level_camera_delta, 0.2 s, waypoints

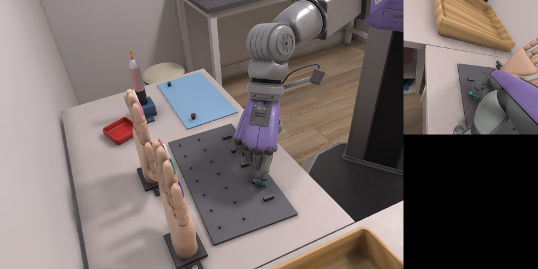R 79 483 511, 7 99 15, -37 17 -92, 43, tips 16 5 121, 14 90 121, 6 37 87, -8 32 78, -18 33 70. Base. Camera 1312, -7 61 79, 99 11 0

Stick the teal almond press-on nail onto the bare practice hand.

R497504496501500500501t500500500i501499500m500500500r500500500l500500500 B500500500
